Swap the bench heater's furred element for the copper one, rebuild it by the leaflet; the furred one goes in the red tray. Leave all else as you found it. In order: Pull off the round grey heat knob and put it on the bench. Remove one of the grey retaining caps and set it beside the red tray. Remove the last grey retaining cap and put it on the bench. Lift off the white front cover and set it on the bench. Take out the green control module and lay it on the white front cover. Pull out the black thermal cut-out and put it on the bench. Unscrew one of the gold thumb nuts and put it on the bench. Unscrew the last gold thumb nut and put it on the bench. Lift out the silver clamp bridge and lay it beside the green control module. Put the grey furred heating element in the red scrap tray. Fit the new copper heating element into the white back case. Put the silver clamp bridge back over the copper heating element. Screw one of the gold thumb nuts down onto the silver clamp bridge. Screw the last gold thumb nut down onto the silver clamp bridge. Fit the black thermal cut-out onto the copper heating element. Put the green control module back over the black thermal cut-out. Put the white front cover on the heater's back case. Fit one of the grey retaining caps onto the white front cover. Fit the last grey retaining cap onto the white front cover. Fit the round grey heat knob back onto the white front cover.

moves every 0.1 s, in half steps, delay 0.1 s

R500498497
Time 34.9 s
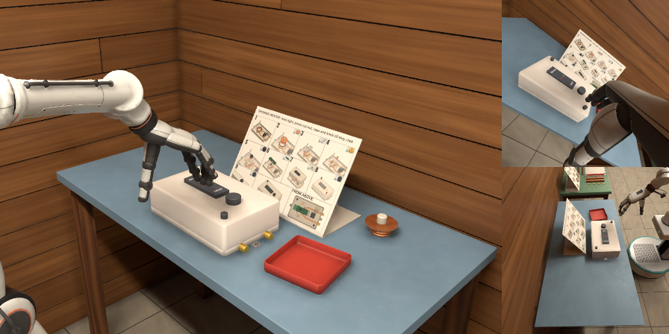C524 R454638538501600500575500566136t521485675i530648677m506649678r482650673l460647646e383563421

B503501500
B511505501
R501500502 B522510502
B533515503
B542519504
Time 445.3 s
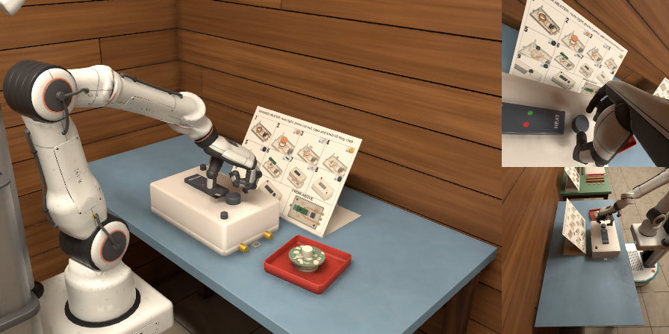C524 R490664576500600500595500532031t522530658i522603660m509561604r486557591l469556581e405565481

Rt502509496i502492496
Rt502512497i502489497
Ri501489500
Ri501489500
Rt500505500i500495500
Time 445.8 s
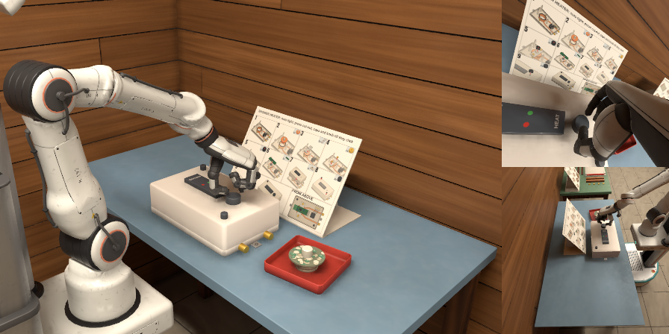C524 R490664576500600500595500532012t524542654i525589657m509562605r486557594l470556584e405565481

Rt500507500i501495500
Rt500499499i501497499r500500499
Rt500497500i500498500r500499500
Rt500502500r500499500
Rt500504499i500497499m500500499r500500499
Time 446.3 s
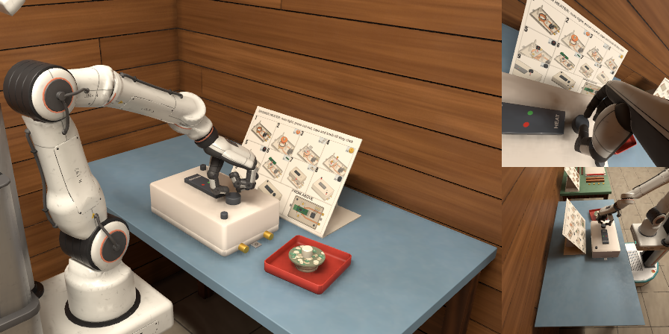C524 R490664576500600500595500532008t524544654i525585656m509562605r486557594l470556584e405565481

Rt501510497i502491496m500500496r500501496l500501497
Rt500501500i500499500m499500501r500501500l500500501
Rt500504499i500497499m499500499r500500499l500500499
Rt500498502i499506502m500500503r500500503l500499502
Rl501500501
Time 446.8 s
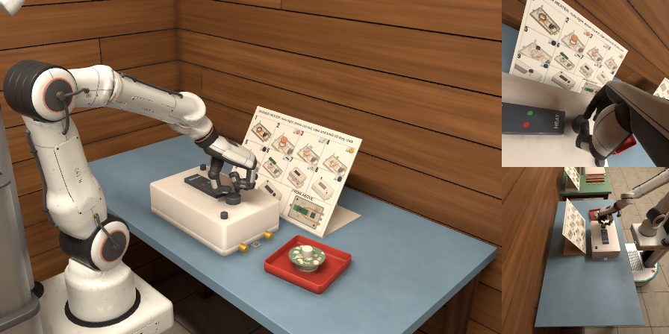C524 R490664576500600500595500532000t525551653i526581655m509561604r486557592l469556583e405565481

Ri499504502
hold
hold
R501500498
R504500498t499500500
hold
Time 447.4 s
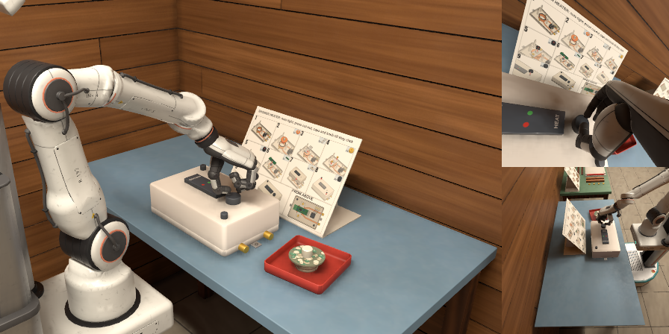C524 R491664575500600500595500532003t525549654i525585657m509561605r486557594l470556585e405564481

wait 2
R498500499
R497502500
R497504500
R498508499
R500510497500502500500
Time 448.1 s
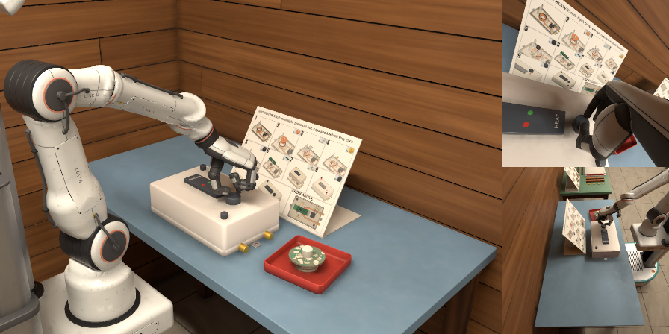C524 R490665576500600500595500532003t524549654i525585657m509561605r486557594l470556585e405564481

R501510498
R500512497
R500516497
R498518499
R498522496
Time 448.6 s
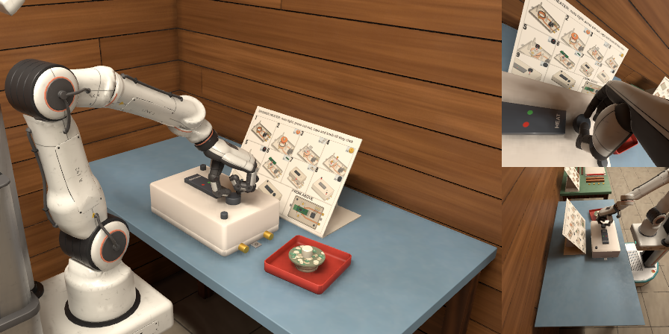C524 R491666576501600501595499531002t524549654i526584655m509561605r486557594l470556585e406564482

R498526496t501500501
R500500500500500500500t501501500i500500501m500500499r500500499
R498500499499500502500t501505499i500496500m500500496r500500496l500500497
Rt501508497i501493497m500499495
Rt501508497i501492497m500500495r500500496l501500496
